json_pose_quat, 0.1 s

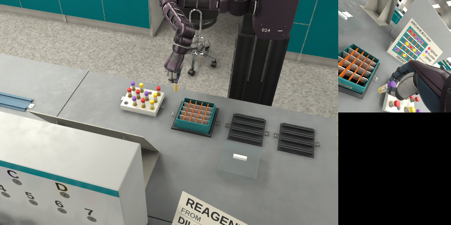R 410 -408 146, 0 -1 -100, 92 -40 0, 11, tips 13 27 104, 20 50 105, 6 50 105, -8 35 48, -18 34 43. Base. Camera 1581 -300 1158, -69 -8 -72, -11 99 -1
{"arm": {"position": [0.410, -0.408, 0.146], "rotation": [0.002, 0.837, 0.548, -0.002], "gripper": 0.011, "thumb": [0.013, 0.027, 0.104], "index": [0.020, 0.050, 0.105], "middle": [0.006, 0.050, 0.105], "ring": [-0.008, 0.035, 0.048], "little": [-0.018, 0.034, 0.043]}, "base": [0.000, 0.000, 0.000]}

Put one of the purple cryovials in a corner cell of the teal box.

{"arm": {"position": [0.425, -0.352, 0.145], "rotation": [-0.002, 0.810, 0.587, 0.001], "gripper": 0.000, "thumb": [0.014, 0.040, 0.100], "index": [0.019, 0.045, 0.103], "middle": [0.005, 0.043, 0.102], "ring": [-0.008, 0.035, 0.047], "little": [-0.017, 0.034, 0.043]}}
